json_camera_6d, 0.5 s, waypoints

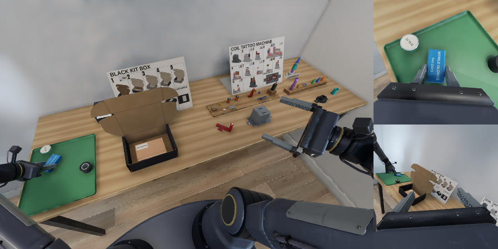R 248 -17 452, -80 -39 46, 51 -85 16, 110. L -655 191 770, 13 6 99, 97 18 -14, 44. Base. Camera 746, 0 -62 -78
{"right": {"position": [0.248, -0.017, 0.452], "rotation": [-0.329, -0.361, -0.872, 0.508, -0.846, 0.159], "gripper": 0.110}, "left": {"position": [-0.655, 0.191, 0.770], "rotation": [0.188, -0.982, 0.037, 0.974, 0.181, -0.140], "gripper": 0.044}, "base": [0.000, 0.000, 0.000]}

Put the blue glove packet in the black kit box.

{"right": {"position": [0.248, -0.017, 0.452], "rotation": [-0.328, -0.361, -0.873, 0.509, -0.846, 0.158], "gripper": 0.110}, "left": {"position": [-0.655, 0.178, 0.754], "rotation": [0.188, -0.981, 0.036, 0.973, 0.182, -0.140], "gripper": 0.034}, "base": [0.000, 0.000, 0.000]}
